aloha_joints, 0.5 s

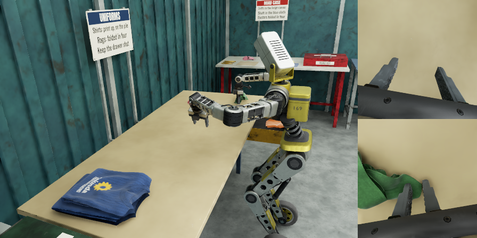R joints 67 80 -75 79 84 -81 151, 408 -551 833, 3 -7 -100, -46 88 -7, 20. L joints 97 63 -92 100 114 -75 -61, 453 228 951, 5 -46 -89, -99 7 -9, 69. Torso joints 349. Base. Camera -102 1711 1620, 40 -84 -37, -91 -41 -5
[1.686, 1.103, -1.609, 1.743, 1.994, -1.302, -1.066, 0.63, 1.174, 1.392, -1.302, 1.376, 1.462, -1.411, 2.644, 0.18, 0.349, 0.000, 0.000, 0.000]

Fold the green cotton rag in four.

[1.687, 1.100, -1.609, 1.741, 1.994, -1.302, -1.065, 0.63, 1.170, 1.381, -1.303, 1.344, 1.464, -1.404, 2.623, 0.10, 0.349, 0.000, 0.000, 0.000]
